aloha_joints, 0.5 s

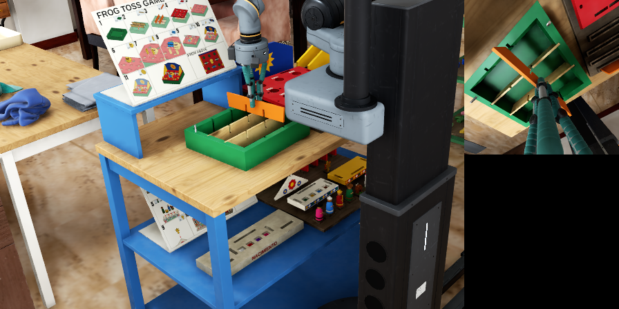R joints 23 -26 37 133 -4 12 -3, 480 -44 118, 0 0 -100, 7 -100 0, 11. Torso joints 851. Base. Camera -745 1104 816, 68 -57 -46, -67 -73 -8
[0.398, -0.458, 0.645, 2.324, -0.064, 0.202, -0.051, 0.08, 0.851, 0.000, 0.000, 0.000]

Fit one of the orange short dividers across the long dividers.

[0.404, -0.462, 0.678, 2.318, -0.021, 0.171, -0.063, 0.00, 0.851, 0.000, 0.000, 0.000]
